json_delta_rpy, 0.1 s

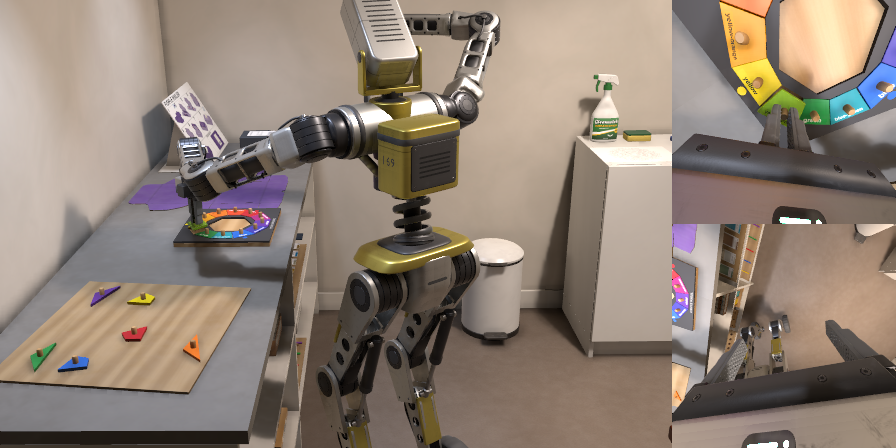R 394 -249 355, 0 0 -100, 0 -100 0, 110. L 539 316 54, 0 0 -100, -98 -21 0, 11. Base. Camera -1405 1116 794, 78 -51 -35, -56 -83 -3

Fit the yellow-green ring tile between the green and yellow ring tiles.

{"left": {"position": {"x": 0.1, "y": -0.1, "z": -0.9}, "grip": 0.00}}
